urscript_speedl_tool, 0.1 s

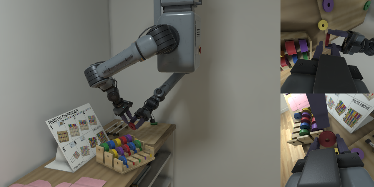R -57 543 1680, -62 52 -59, -69 0 72, 57. L -85 496 1653, 38 85 36, 62 -52 59, 30. Base. Camera 677, -1 20 98, 100 3 0

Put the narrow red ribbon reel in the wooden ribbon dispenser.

speedl(in_tool([0.000, 0.000, 0.000, 0.00, 0.00, 0.00]), a=5) # right
rq_move(127) # right
speedl(in_tool([-0.006, -0.001, 0.020, 0.00, 0.00, 0.00]), a=5) # left
rq_move(175) # left
set_base([0.000, 0.000, 0.00])
